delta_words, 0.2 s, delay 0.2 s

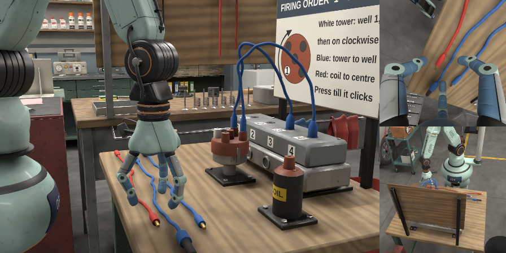R -66 272 656, 0 100 0, 94 0 33, 68, tips 0 -42 147, 37 21 147, -37 21 147. Base. Camera 326, 0 21 98, 100 1 0

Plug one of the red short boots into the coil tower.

R right 1 down 36 tipaway 0 close 28t500515500i486493500m513493500 B500500500
